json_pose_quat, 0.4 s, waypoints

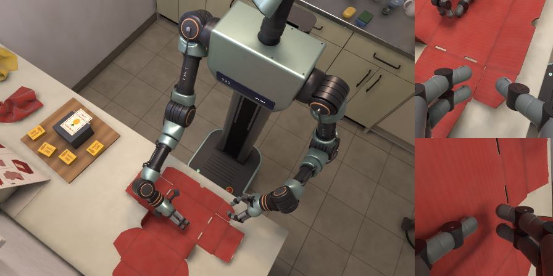R 550 35 26, 2 77 -64, 20 62 76, 19, tips 0 -15 142, 12 20 147, -12 20 147. L 410 177 109, 32 -55 -77, -93 -34 -14, 24, tips 0 21 145, 12 -21 147, -12 -21 147. Base. Camera 715 147 1244, -40 -17 -90, -53 84 8
{"right": {"position": [0.550, 0.035, 0.026], "rotation": [0.034, -0.094, -0.900, -0.423], "gripper": 0.019, "thumb": [0.000, -0.015, 0.142], "index": [0.012, 0.020, 0.147], "middle": [-0.012, 0.020, 0.147]}, "left": {"position": [0.410, 0.177, 0.109], "rotation": [0.135, 0.756, -0.560, 0.310], "gripper": 0.024, "thumb": [0.000, 0.021, 0.145], "index": [0.012, -0.021, 0.147], "middle": [-0.012, -0.021, 0.147]}, "base": [0.000, 0.000, 0.000]}

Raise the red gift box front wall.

{"right": {"position": [0.542, 0.033, 0.005], "rotation": [0.046, -0.097, -0.901, -0.421], "gripper": 0.062, "thumb": [0.000, -0.059, 0.147], "index": [0.012, 0.020, 0.146], "middle": [-0.012, 0.020, 0.146]}, "left": {"position": [0.397, 0.155, 0.113], "rotation": [0.100, 0.654, -0.668, 0.340], "index": [0.012, -0.020, 0.147], "middle": [-0.012, -0.020, 0.147]}}
